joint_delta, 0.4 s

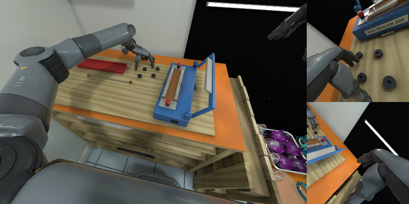R joints 46 92 -10 118 96 -84 28, 523 -303 320, 0 0 -100, 97 26 0, 96, tips 17 -13 122, 29 106 123, 6 107 125, -18 107 121. L joints 74 52 -70 65 113 -57 -42, 711 189 41, 0 0 -100, -47 88 0, 88, tips 16 6 124, 28 -99 125, 6 -99 124, -13 -40 66. Torso joints 596. Base. Camera 124 14 483, 59 12 -80, 19 -98 0

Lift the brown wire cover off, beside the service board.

R502500500499501499500500t500500500i500500500m500500500r500500500 L561538504566535442509500t500500500i500500500m500500500r500500500 T499 B500500500
